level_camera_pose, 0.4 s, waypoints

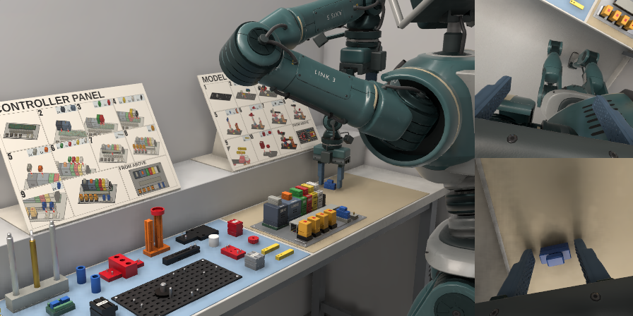R 302 594 1784, 0 100 0, 81 0 -58, 54. L 243 221 1140, 0 100 0, 53 0 85, 110. Base. Camera 1416, 0 28 96, 100 0 0
R576649696500600500581500442054 L561555535500600500553500585110 B500500500

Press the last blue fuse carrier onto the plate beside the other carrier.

R576649696500600500581500442013
